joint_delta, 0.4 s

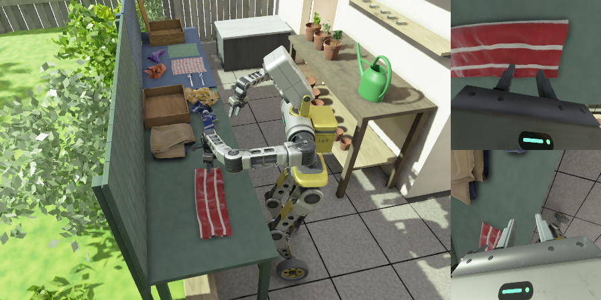R joints 59 82 -51 135 81 -90 101, 353 -304 1016, 26 0 -96, -74 -64 -20, 40. L joints 86 10 -102 76 85 -82 59, 479 22 897, 3 10 -99, -16 -98 -10, 44. Torso joints 437. Base. Camera 336 1245 2112, 4 -75 -66, -100 -2 -3

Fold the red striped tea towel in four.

R503554516483539517444500 L446348509272499498531500 B500500500
